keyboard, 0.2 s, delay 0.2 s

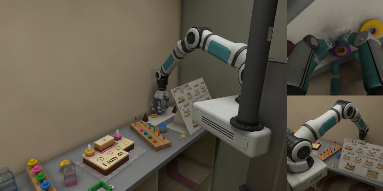R 118 542 1317, 0 100 0, -76 0 66, 52, tips 0 -14 147, 21 -7 146, 26 36 146, -25 35 146, -19 -6 147. Camera 1441, 0 31 95, 100 1 0

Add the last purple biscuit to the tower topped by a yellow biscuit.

> a1 f4
